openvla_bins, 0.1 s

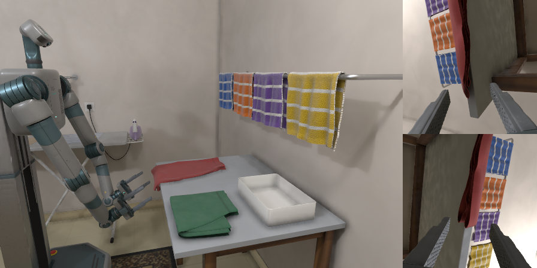R -310 334 1371, 84 -54 8, -49 -81 -32, 69. L -364 284 1580, 84 -54 8, 49 81 32, 70. Base. Camera 1392, 0 -97 -24

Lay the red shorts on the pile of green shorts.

134 124 129 128 128 128 137 135 124 128 128 128 128 129 128 128 128
